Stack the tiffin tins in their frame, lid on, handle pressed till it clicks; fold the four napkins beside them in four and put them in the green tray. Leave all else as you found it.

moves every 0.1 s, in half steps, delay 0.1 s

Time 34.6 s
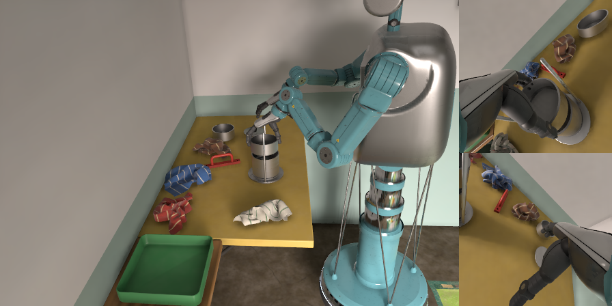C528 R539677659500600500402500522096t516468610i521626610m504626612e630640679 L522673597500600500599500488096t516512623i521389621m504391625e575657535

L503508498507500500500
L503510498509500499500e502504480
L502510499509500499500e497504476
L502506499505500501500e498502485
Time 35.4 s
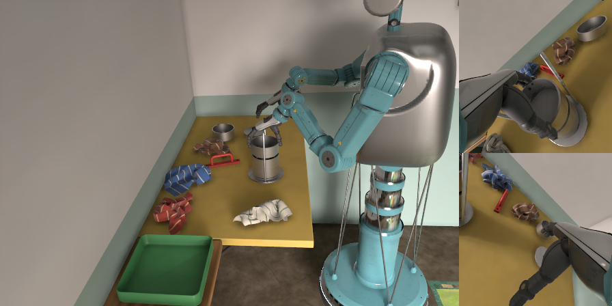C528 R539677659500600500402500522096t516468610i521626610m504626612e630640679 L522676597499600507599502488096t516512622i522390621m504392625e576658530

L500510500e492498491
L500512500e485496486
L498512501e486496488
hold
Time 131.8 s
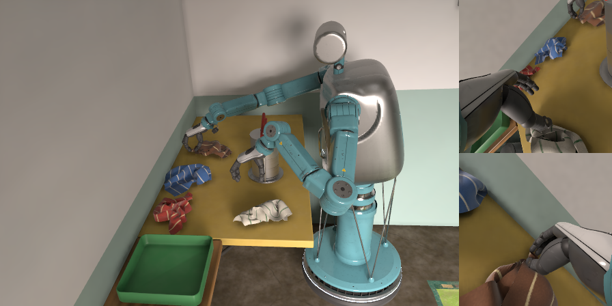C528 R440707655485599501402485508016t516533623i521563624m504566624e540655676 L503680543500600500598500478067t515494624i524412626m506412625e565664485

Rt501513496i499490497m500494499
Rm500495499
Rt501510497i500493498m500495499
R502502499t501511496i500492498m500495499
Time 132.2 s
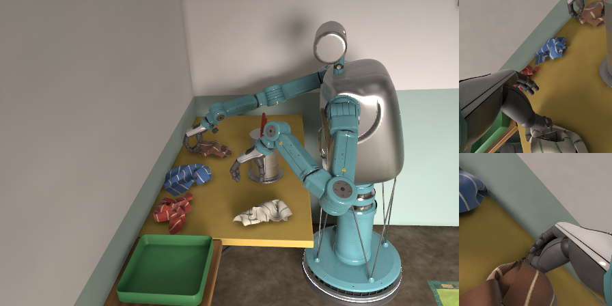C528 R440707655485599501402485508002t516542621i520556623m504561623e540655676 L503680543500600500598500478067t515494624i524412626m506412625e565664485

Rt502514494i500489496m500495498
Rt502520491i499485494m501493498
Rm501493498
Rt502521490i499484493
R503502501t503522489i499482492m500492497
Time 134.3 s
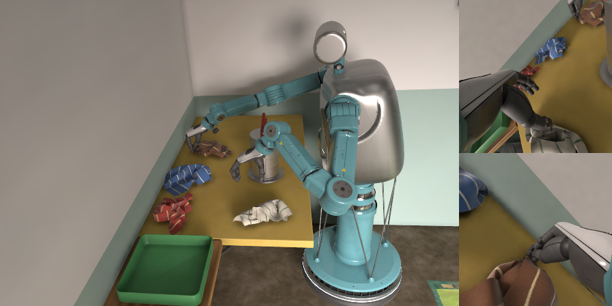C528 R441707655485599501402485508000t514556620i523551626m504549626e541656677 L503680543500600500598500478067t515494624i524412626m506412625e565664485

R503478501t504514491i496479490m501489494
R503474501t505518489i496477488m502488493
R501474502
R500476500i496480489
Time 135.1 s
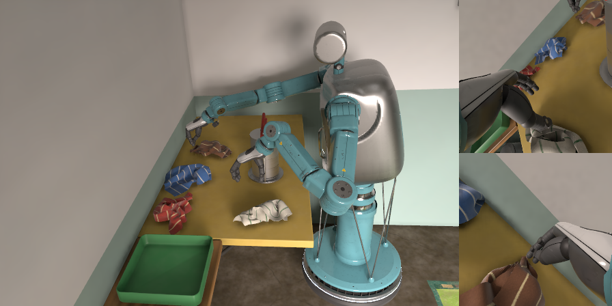C528 R442699655485599501402485508000t513556619i521546624m503546625e541653681 L503680543500600500598500478067t515494624i524412626m506412625e565664485

Rt503502499i498491496m501497498
Rt503504498i498489495
Rt503505497i498488494m501496497
Rt504508496i498487494m501495497
Rt504510495i497487494m501494497
Rt504513493i497485492m501493496
Rt504510495i498486493m502495497
Rt503506498i497491496m502497498
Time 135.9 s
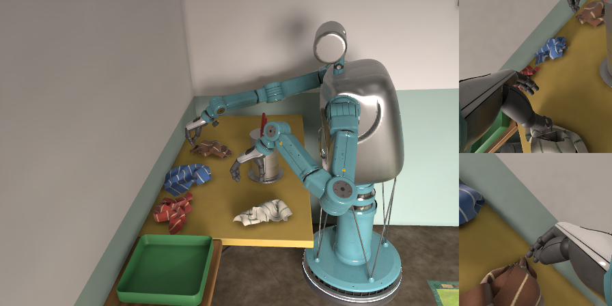C528 R442699655485599501402485508000t513557619i522546624m503547624e541653681 L503680543500600500598500478067t515494624i524412626m506412625e565664485

Rt504508496i498490495m502496497
Rt504511495i498487494m501494497
Rt504509495i499487494m501494497
Rt505512493i500485492m501493496
Rt504508496i499488494m501495497
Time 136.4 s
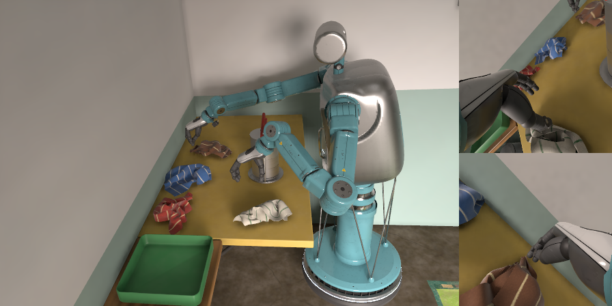C528 R442699655485599501402485508000t513557619i520547624m504548624e541653681 L503680543500600500598500478067t515494624i524412626m506412625e565664485

Rt504510495i499487494m501494497
Rt504512493i498487493m501494496
Rt503510494i496489494
Rt503508495i498489494m501495497
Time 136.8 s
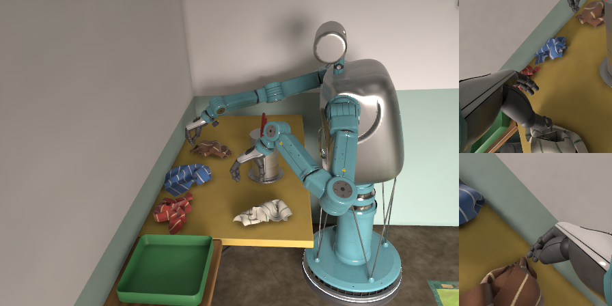C528 R442699655485599501402485508000t514557619i521546624m504547624e541653681 L503680543500600500598500478067t515494624i524412626m506412625e565664485

Rt504512493i498487493m501494496
Rt504515491i497486493m501493496
Rt505516491i498485492
R502500499i498484492e502510496
Rt505514492i498486492e505522488
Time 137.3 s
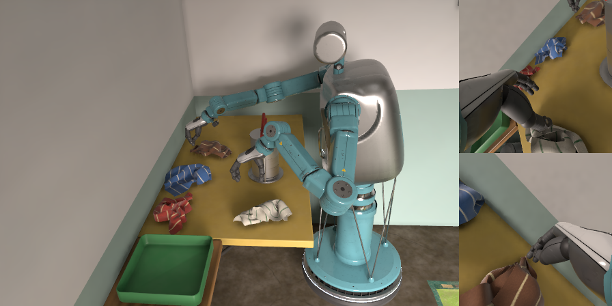C528 R442699655485599501402485508000t513558618i521545623m504547623e541653681 L503680543500600500598500478067t515494624i524412626m506412625e565664485

Rt505513493i498487493m501494497e506526483
Rt504511494i498488494e506526478
Rt504513493i498487494e505524476
R499500498t504511494i498489494m501495497e506522475
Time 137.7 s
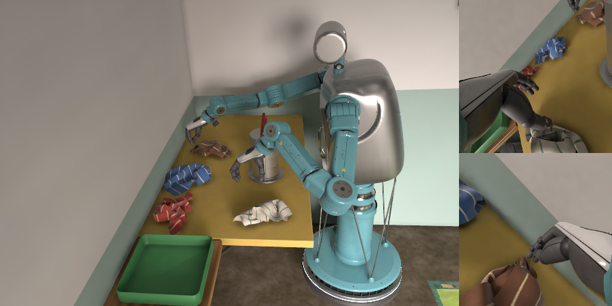C528 R442698655485599501402485508000t514558618i521545623m504547623e542658677 L503680543500600500598500478067t515494624i524412626m506412625e565664485

Rt504508496i498489495m501496498e505520474
Rt504506497i499490495e506518471
Rt504508496i499489495e506516471
Rt504506497i498490495e505512474
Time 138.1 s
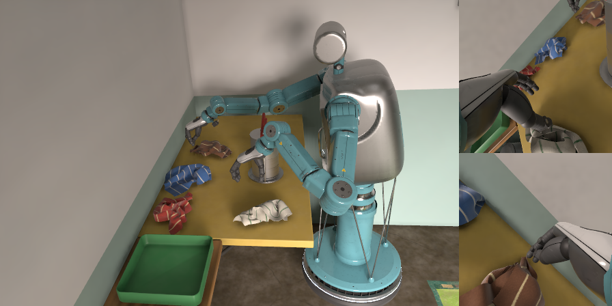C528 R442698655485599501402485508000t513558619i522546624m503547624e543662672 L503680543500600500598500478067t515494624i524412626m506412625e565664485

R500502500t504507497
Rt505508496i500489495
Rt505510495i500488494m502494497
Ri500489495m502495497
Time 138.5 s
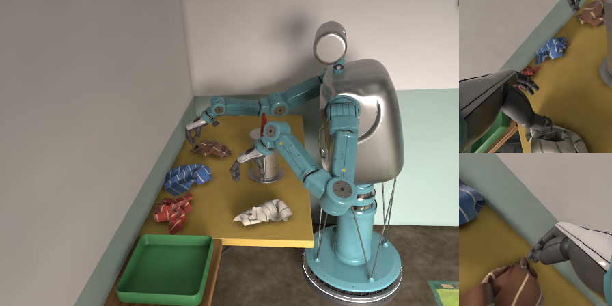C528 R442699655485599501402485508000t512557619i520545623m503547624e543664668 L503680543500600500598500478067t515494624i524412626m506412625e565664485

Rt504508496i499490495
Rt504509496i499489495
Rt505511494i500488494m501494496
Rt506514492i500488493m501493495
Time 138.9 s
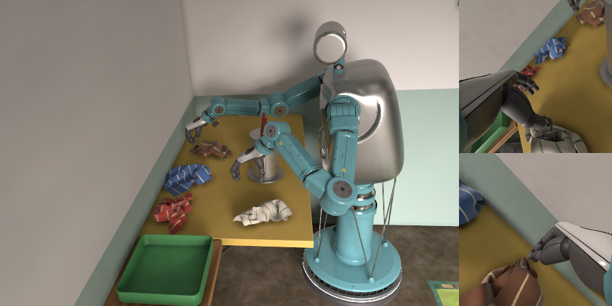C528 R442699655485599501402485508000t513557619i519543622m504548624e543664668 L503680543500600500598500478067t515494624i524412626m506412625e565664485

Rt505512493i500488494m501494496
Rt505513492i499487493m501494496
Rt505514492m502494497 Lt500501500i499498500
Rt505512493 Lt500506500i499493500m500496500
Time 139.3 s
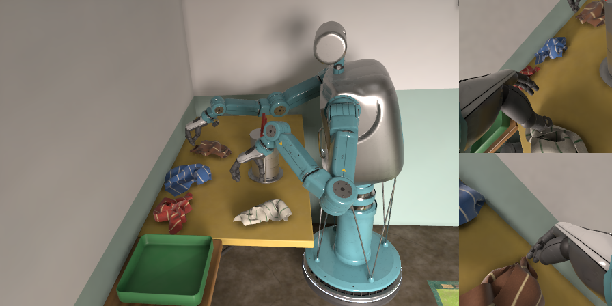C528 R442699655485599501402485508000t513558618i520544623m503547623e543664668 L503680543500600500598500478067t515494624i524412626m506412625e565664485

Rt505513493 Lt500512500i498488500m499489501
Rt505514492i498486492m501493496 Lt500516499i498488500m498484500
Rt505515491m501492495 Lt500513498i498489498m498486499
hold
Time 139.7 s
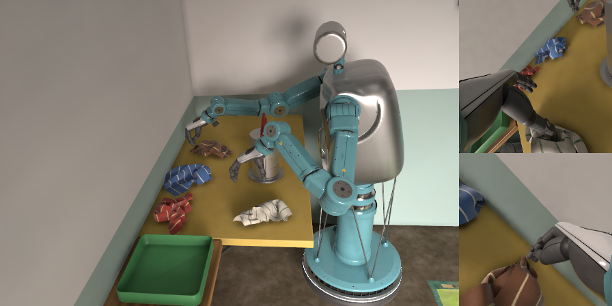C528 R442699655485599501402485508000t514558618i521544623m504547624e543664668 L503680543500600500598500478094t515508624i522398626m505399626e565664485

hold
Rt503516490m499495498 Lt500501500m500499500
hold
hold
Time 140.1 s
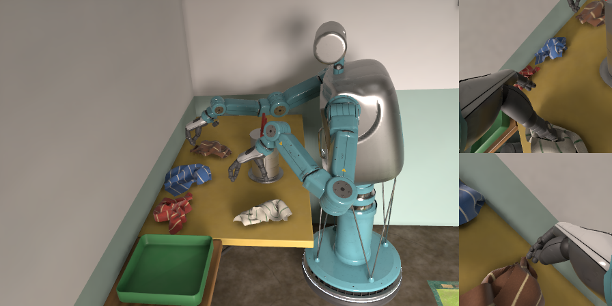C528 R442699655485599501402485508000t514557618i521543622m505543621e543664668 L503680543500600500598500478096t515513623i521397625m504394625e565664485

hold
Rt505514492i498488494m501497499
hold
hold
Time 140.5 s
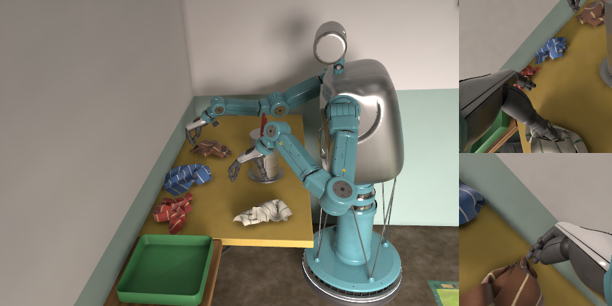C528 R442699655485599501402485508000t513558618i521544623m504543621e543664668 L503680543500600500598500478096t515513623i521397625m504394625e565664485

Rt504513493i498487493m500498499
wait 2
Rt505511494i498489494m500499500
hold
R501494502t505507496i499492496m500501501 L492500502502504503500t500498501i500499500m500501501
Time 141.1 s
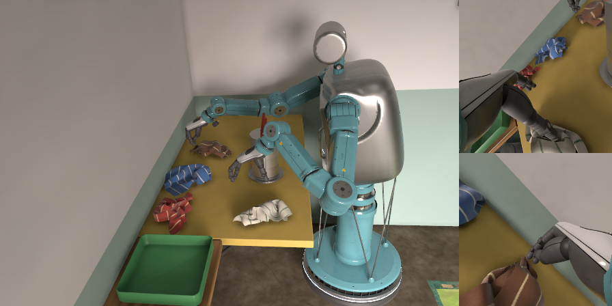C528 R442699655485599501402485508000t513558618i521543623m504543621e543664668 L503680543500600500598500478096t515513623i521397625m504394625e565664485

R506484506t503495501i499501499m500507502 L479498508503508510500t500493502i500503501m500503501
R508474509t503484505i501509502m499511504e501502518 L463498515505514513500t500495501i500504500m500505500
R510466513t503477506i501517503m499519505e500498528 L450498522507520519500t500495501
R514462515t502479507i501513504m499514506e501496534 L445498528508524521500t500496500i500503499m500504499
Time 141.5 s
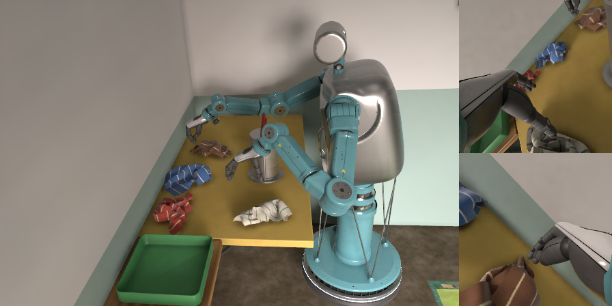C528 R443695656484599501402484508000t513557617i520544622m505542619e544664670 L498680545495600502596506472095t515508624i521400626m504397626e565665485

R516458516t502474507i501518504m499517506e502496538 L447498532510524522500i500504500m500505500
R525456522t502476508i501515505m499515508e506500541 L446498534510524522500t500492500i500505500m500505500
R537452531500498500500t502472508i501517504m499521507 L448500538510524522500t500492500i500506500m500506500
R550450542499500503500t502468508i501522505m499523507e522518561 L453498542509524520500m500509500
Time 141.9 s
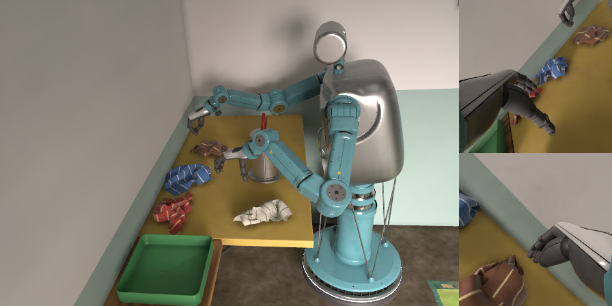C528 R446687660484599501402484508000t513557616i521545620m505544617e544664678 L486680552481598511588522457084t515503625i521405625m504402625e562668488

R559454549501502506500t500461508i501526505m499532508e531516584 L458500546511526519500t500495498i500505500m500505500
R567464551502502511500t500460509i502532506m499530509e543518593 L461500548511528519500t500498499i500505500m500505500
R573470550502502515500t500462509m499529509e553528582 L467500550510528517500t500495500i500505500m500505500
R577474548501502518500t500461510e562536570 L474502555511528514500t500495500i500505500
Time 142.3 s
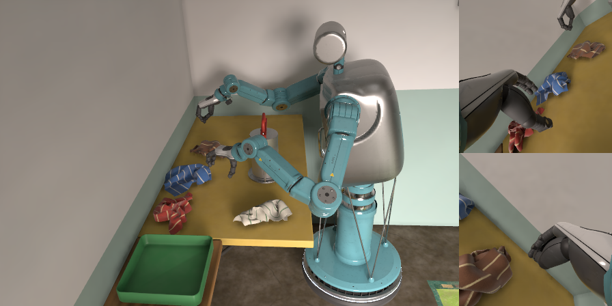C528 R458677669479598502403478509000t514557614i521546617m505546614e551668694 L476680562471593523574537443069t515495624i521411625m504409625e557672493

R580480548501502521500i502530508m499526509 L480504561510528513500t500494500i500505500m500505500
R580486548503504524500t500463510 L484506567510528513500t500495500i500505500m500505500
R582490549503504524500t500464511m499526511 L486506575512528512500t500495500i500505500m500505500
R572494543502504522500m499525511 L488510582513528511500t500496500i500505500m500505500
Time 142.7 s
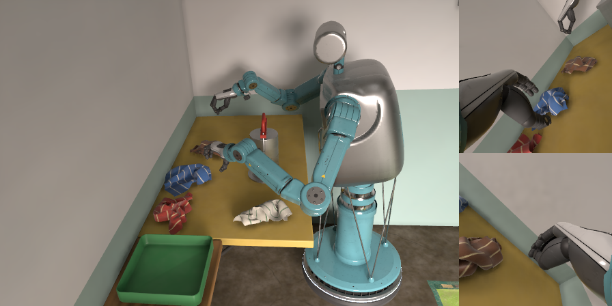C528 R475672679463593505408463510000t514557613i521546617m505548613e566676708 L472680575469588536556548433058t515489624i521417625m505416625e551676499

R555498535501502518500t500463511 L491512587512530509500t499500500i500501500m500501500
R536500521500502512500 L493514590511528507500t500492500i500506500m500503500
R515500510t500464511 L495516594511526507500t500499500i500502500
L498518594510526506500t500498500m500501500
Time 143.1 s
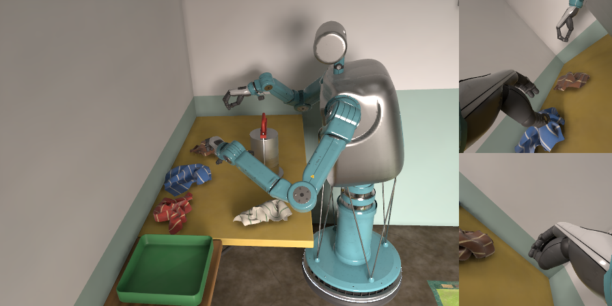C528 R487671686451587506414451511000t514557613i521546617m505548613e581681716 L470682595472582550538557427051t515486624i521421625m505419625e543682511

L500518595511526503500t500490499i500507499m500505499
L502516594510524501500t500501500i501500500m499500500
L505518595508522502500t500495500i500504500m500502500
L506516585507520500500t500503501i500497501m500501501
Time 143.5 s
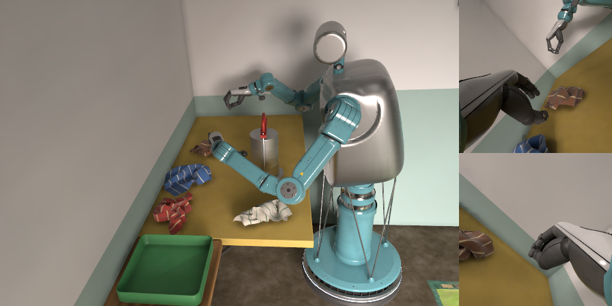C528 R487671687451587506414450512000t514557613i521546617m505548613e582682716 L470686616481577561522564426038t515479624i521427625m504423625e536685527

L506512566504514500500t500501500i500499500
L505506539503508501500
L502502515
hold
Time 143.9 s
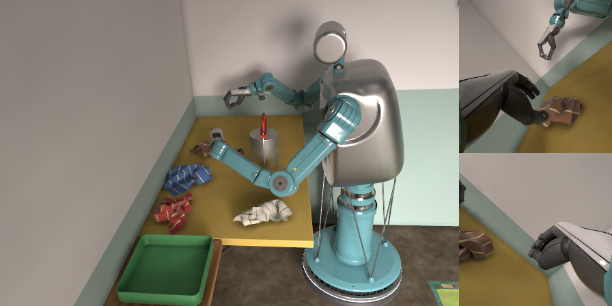C528 R487671687451587506414451512000t514557613i521546617m505548613e582681716 L472688630488575566513567427041t515481624i521425625m504424626e533686539

L500500500
hold
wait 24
Le494492490
Le485478474
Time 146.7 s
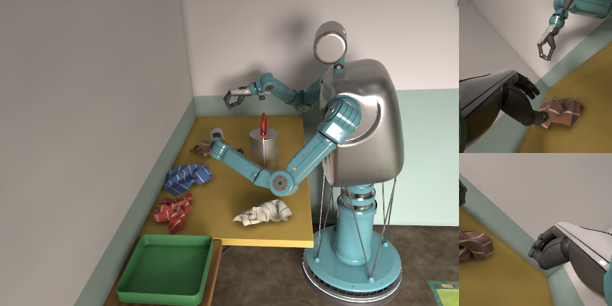C528 R487671687451587506414450512000t514557613i521546617m505548613e582681716 L472688631488574566513567427042t515481624i521425625m504424626e533686539

Le479468464
Le477464465
Le479464468
Le479462473
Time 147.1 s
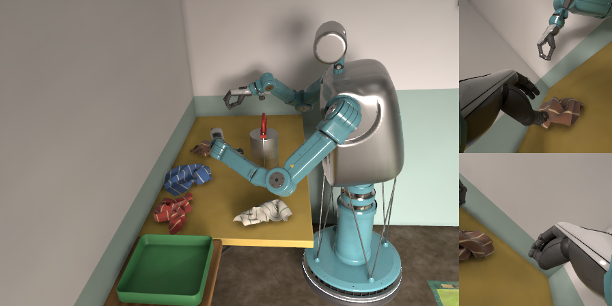C528 R487671687451587506414450512000t514557613i521546617m505548613e582681716 L472688631488574566513567427042t515481624i521425625m504424626e529680533

Le482466478
hold
hold
hold
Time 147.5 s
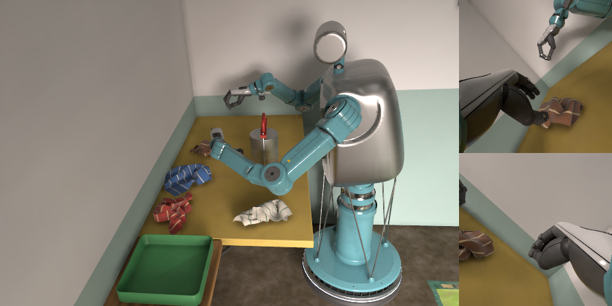C528 R487671687451587506414450512000t514557613i521546617m505548613e582681716 L472688630488574566513567427042t515481624i521425625m504424626e526674528

hold
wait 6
Rt501468511i500520508m499517510 L500510500
Rt500464510i501526508m499518509 L498520501
Ri501532508m499528511 L499528503
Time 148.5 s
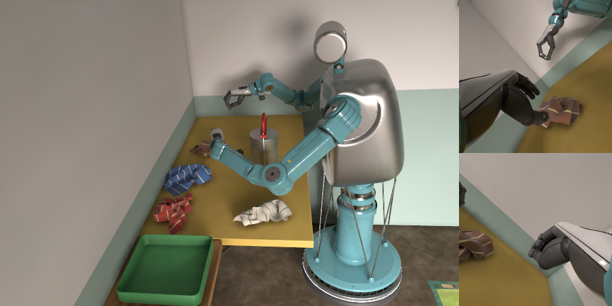C528 R487671687451587506414450512000t514557614i521546617m505548613e582681716 L472690630488574566513567427042t515481624i521425625m504424626e526674529

Rt499454510i501537508m499529510 L500532504
Rt500453512i502539510m499538511 L498536508e504514514
Rt500449512i503547509m498543511 L497536511e503512517
Rt499440512i501549511m498545513 L496532514
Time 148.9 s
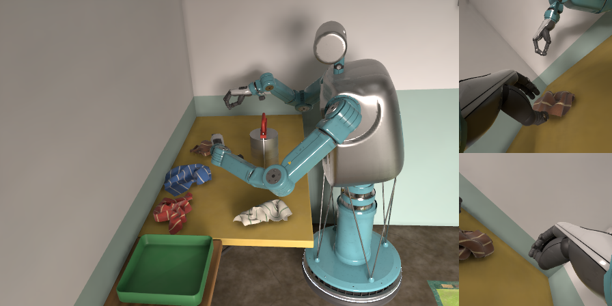C528 R487671687451587506414451512000t514557613i521546617m504550613e582681716 L471697632488574566513567427042t515481624i521425625m504424626e528678531

Rt498439511i502552509m498554512 L497528518
Rt500437511i501553508 L494520522
Rt502459498i499527495m502528501 L495510524
Rt503482496m502509499 L496502521
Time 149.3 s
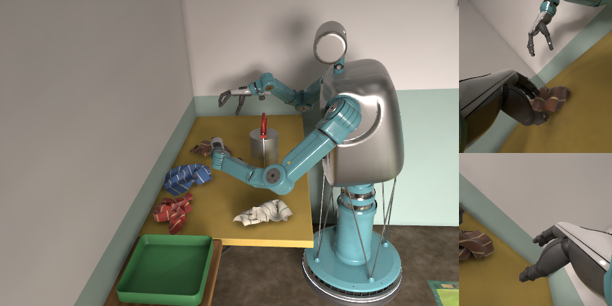C528 R487671687451587506414450512083t513500626i522595627m502601626e582681716 L470702636488574566513567427042t515481624i521425625m504424626e528680536

Rt502491498 L496500516500500500500
L498500513
L498500508
hold
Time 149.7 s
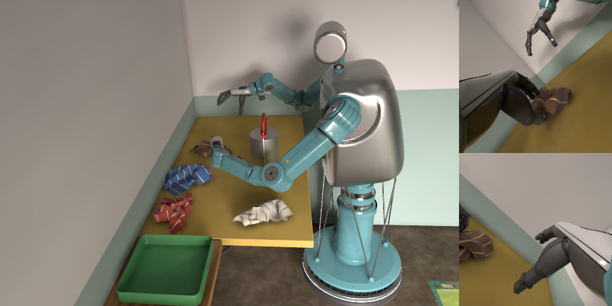C528 R487671687451587506414451512096t515487623i522605625m504606625e582681716 L470702639488574566513567427042t515481624i521425625m504424626e527680540

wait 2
Li500501500m500502499
Lt500495500i500503500
Lt501490499i500506499m500504499
Lt501486498i500508499m500504499
L501502502t501488498i500507499m500505500
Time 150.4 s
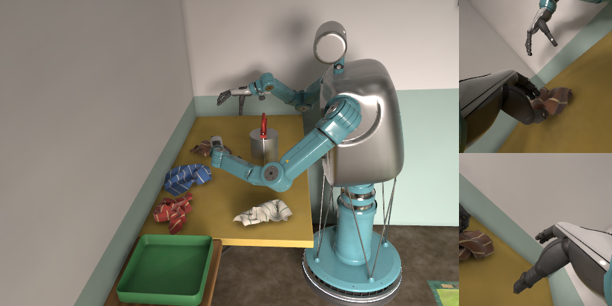C528 R487671687451587506414450512096t515488623i522605625m504606625e582681716 L470702640488574566513567427032t516476624i521429625m504427625e527680541

L503502501t500491498i500506499m500505499
Lt500494499i500505499m500505500
Lt500496499i500505499m500504499
L500502500t500497500m500504500
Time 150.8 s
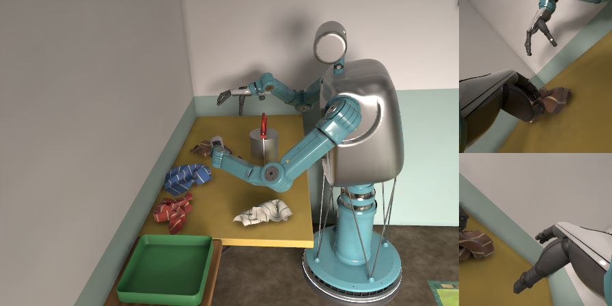C528 R487671687451587506414450512096t515488623i522605625m504606625e582681716 L470702640488574566513567427015t516465622i521436624m504433624e527680541

Lt500497500i500503500m500503500
Lt500497500i500503500m500503500
L502500499t500497499i500503500m500503500
Lt500497499i500503500m500503500
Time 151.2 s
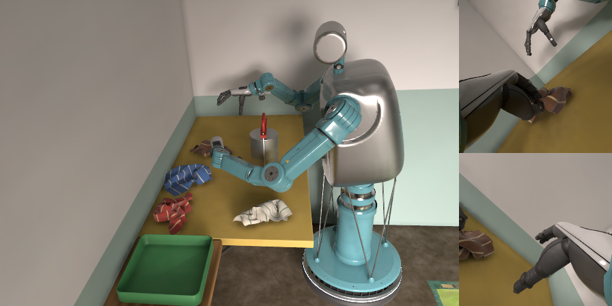C528 R487671687451587506414450512096t515488623i522605625m504606625e582681716 L470703640488574566513567427008t516461622i521440623m504437624e527680541

L502502499t500497499i500503500m500503500
hold
Lt500498500i500502500m500502500
Lt500498500i500502500m500502500
Lt500498500m500502500
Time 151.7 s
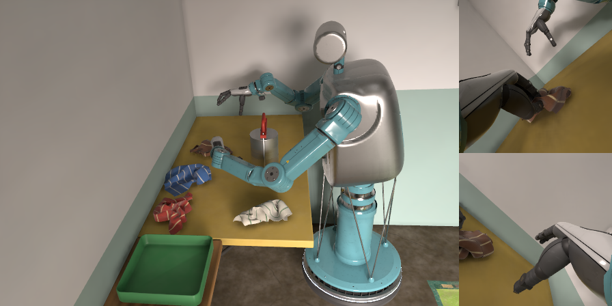C528 R487671687451587506414450512096t515488623i522605625m504606625e582681716 L471703639488574566513567427001t516458621i521444624m505441624e528680540

Lt500497499i499503499
Lm500502500
Lt500496499i500504499
Lm500502499
Li500504499m500502499
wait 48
L501490502
L501478502
L499468503
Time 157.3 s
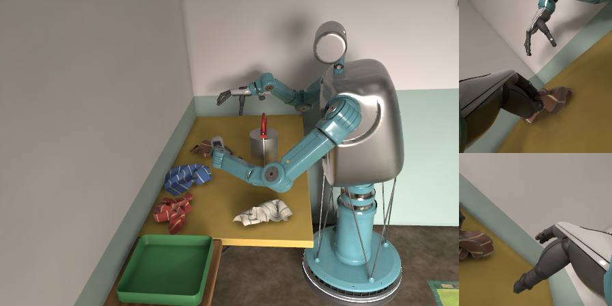C528 R487671687451587506414451512096t515488623i522605625m504606625e582681716 L471702640488574566513567427000t516458621i521444624m504442624e527680540

L499464503
L501462502
L501460502e485476486
L501460502
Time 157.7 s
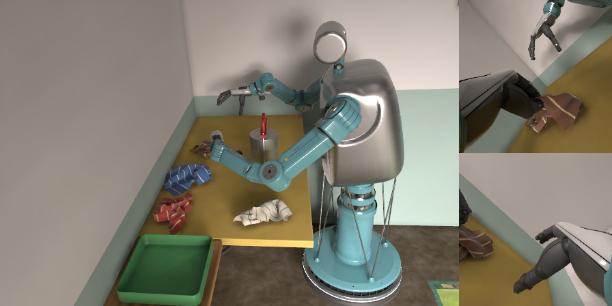C528 R487671687451587506414450512096t515488623i522605625m504606625e582681716 L471695640488574566513567427000t516458621i521444624m504442624e525677538

L499462503
L502470503
L501478502
L500486500
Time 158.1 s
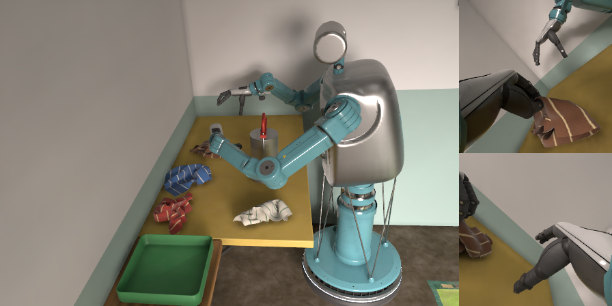C528 R487671687451587506414450512096t515488623i522605625m504606625e582682716 L471687641488574566513567427000t516458621i521444624m504442624e522672536

hold
hold
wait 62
R500496500 L500496500
R502486499501500502500e503492494 L500486500e509500511
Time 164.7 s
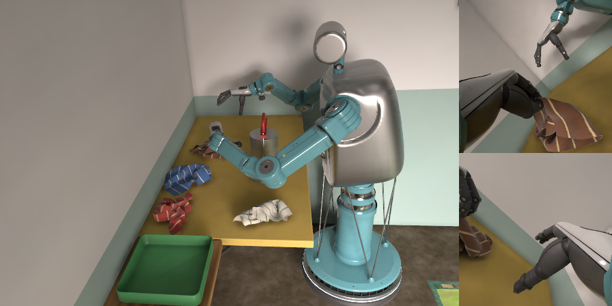C528 R487671687451587506414450512096t515488623i522605625m504606625e582682716 L471685641488574566513567427000t516458621i521444624m504442624e522672536

R502472499e506482487 L500474500e518496519
R503462501e507470484 L502462499e523482523
R502454499e504464484 L503454501501500502500e520472523
R500448500e500458484 L500446500e517464520
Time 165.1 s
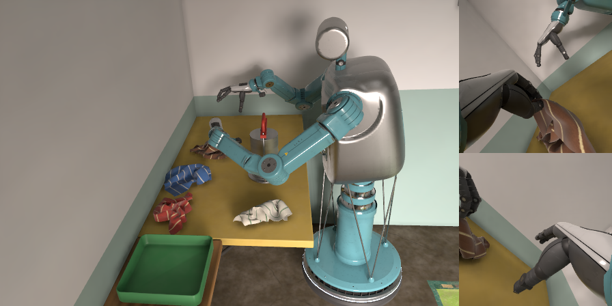C528 R488665687450586507414450512096t515488623i522605625m504606625e582678714 L471680641488574566513567427000t516458621i521444624m504442624e525670539

R500450500e502458487 L500448500e514462520
R500452500e503458489 L500452500e513460518
R500460500e507460489 L500460500e513460518
R500456500e507458489 L500458500e512458516
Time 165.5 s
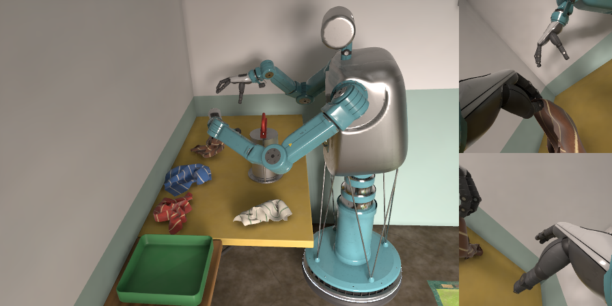C528 R488654687450587507414450511096t515488623i522605625m504606625e583668711 L471669641488574566512567427000t516458621i521444624m504443624e528662543

R500456500e506458490 L500456500e512458516
R500458500e507458491 L500458500e512458516
R500460500e507460491 L500460500e512458516
R500460500e506460490 L500458500e511456514
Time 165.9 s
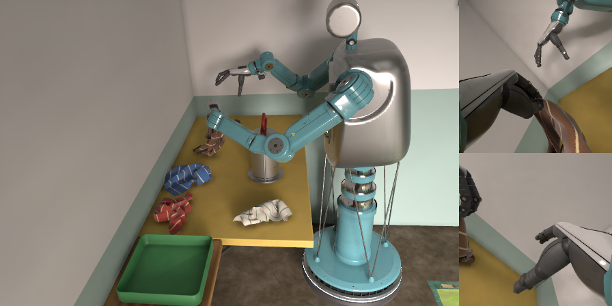C528 R488645687450586507414450511096t515488623i522605625m504606625e584659709 L471659641487574566512567427000t516458622i521444624m504443624e531653546

R500460500e506460490 L500460500e511456514
R500460500e507458491 L500460500e509456515
R500458500e505458492 L500460500e509454515
R500458500e504458491 L500460500e509454515
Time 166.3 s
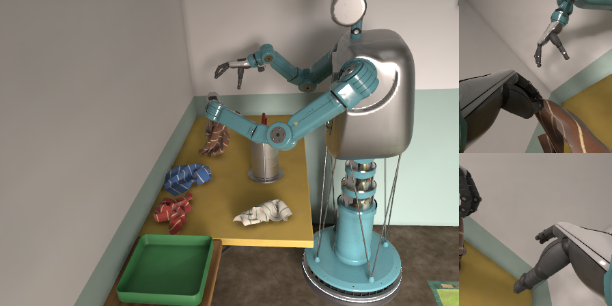C528 R488636687450587507414450512096t515488623i522605625m504606625e585650707 L471651641487574566512568427000t516458622i521444624m504443624e533643549

R498460501e506458490 L498460501t500495499e509454515
R498460501e504458491 L498460501499500498500e509454515
R500464500e505462488 L500462500m500502500e510456517
R500472500e509466488 L500472500i500505498m500503499e512460516
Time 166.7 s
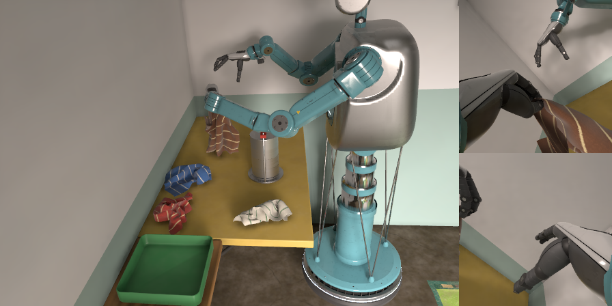C528 R487627687450587507414450511096t515488623i522605625m504606625e586641705 L471642641488574566513567427000t516458622i521444624m504442624e535633553

R499484498e507478489 L500484500t500495498i500506498e509472515
Re502492492 Le506490510
Lm500503499
hold
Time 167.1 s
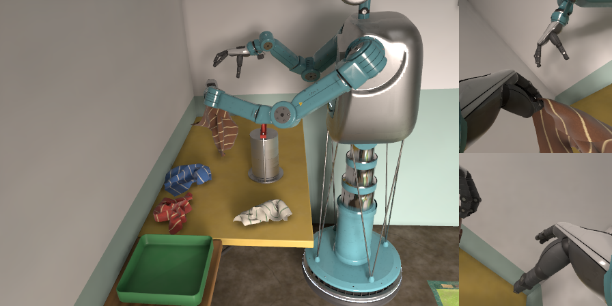C528 R487624686450587507414450512096t515488623i522605625m504606625e587636703 L471638641488574566513567427000t516458622i521443624m504443624e538628556

hold
L500498500
hold
hold
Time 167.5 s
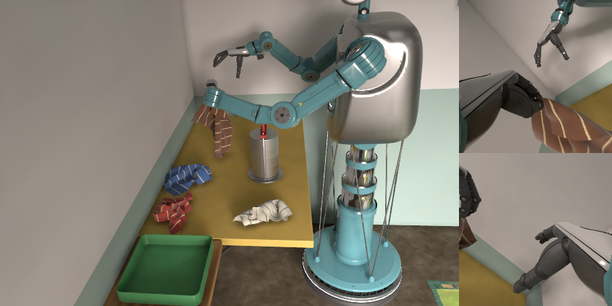C528 R487623686450587507414450512096t515488623i522605625m504606625e587637702 L471638641488574566513567427000t516458622i521444624m504443624e537628556

hold
hold
hold
hold
